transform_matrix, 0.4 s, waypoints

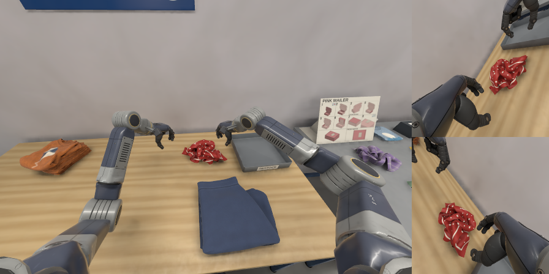R 640 -89 1005, 8 4 -100, 87 48 9, 45, tips 15 18 124, 24 78 125, 6 78 125, -10 40 66, -21 39 59. L 620 194 1006, 6 -4 -100, -87 48 -7, 50, tips 15 -15 124, 24 -79 126, 6 -79 125, -10 -40 66, -22 -39 60. Base. Head 0 40. Camera 120 0 1465, 76 0 -65, 0 -100 0
right matrix: -0.483 0.872 0.075 0.640 0.875 0.482 0.041 -0.089 0.000 0.086 -0.996 1.005; gripper: 0.045; thumb: 0.015 0.018 0.124; index: 0.024 0.078 0.125; middle: 0.006 0.078 0.125; ring: -0.010 0.040 0.066; little: -0.021 0.039 0.059
left matrix: -0.486 -0.872 0.063 0.620 -0.874 0.485 -0.036 0.194 0.001 -0.072 -0.997 1.006; gripper: 0.050; thumb: 0.015 -0.015 0.124; index: 0.024 -0.079 0.126; middle: 0.006 -0.079 0.125; ring: -0.010 -0.040 0.066; little: -0.022 -0.039 0.060
base: 0.000 0.000 0.000
head: -0.001 0.701

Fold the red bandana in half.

right matrix: -0.344 0.938 0.047 0.680 0.939 0.344 0.021 -0.111 0.004 0.051 -0.999 0.908; gripper: 0.050; thumb: 0.015 0.014 0.124; index: 0.024 0.080 0.126; middle: 0.006 0.080 0.125; ring: -0.010 0.040 0.067
left matrix: -0.380 -0.924 0.050 0.721 -0.925 0.379 -0.022 0.130 0.001 -0.054 -0.999 0.908; thumb: 0.015 -0.014 0.124; little: -0.021 -0.039 0.060
